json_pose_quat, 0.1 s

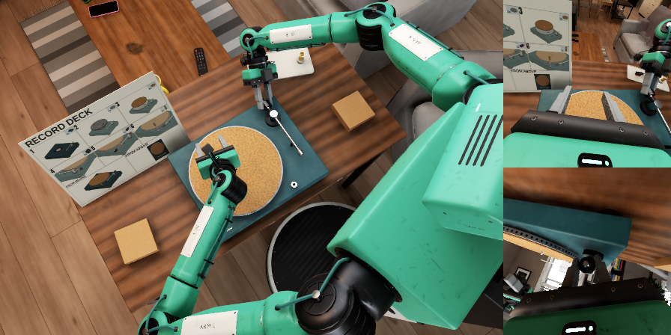R 560 -147 110, -66 46 -59, -24 -88 -42, 29. L 568 94 200, 75 -36 -55, -43 -90 0, 60. Base. Camera 216 309 1247, 19 -22 -96, -74 -67 0
{"right": {"position": [0.560, -0.147, 0.110], "rotation": [0.247, -0.890, 0.031, 0.381], "gripper": 0.029}, "left": {"position": [0.568, 0.094, 0.200], "rotation": [0.107, 0.857, -0.196, 0.465], "gripper": 0.060}, "base": [0.000, 0.000, 0.000]}

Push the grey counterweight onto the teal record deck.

{"right": {"position": [0.555, -0.146, 0.111], "rotation": [0.247, -0.890, 0.030, 0.382], "gripper": 0.019}, "left": {"position": [0.568, 0.095, 0.200], "rotation": [0.106, 0.857, -0.196, 0.465]}}
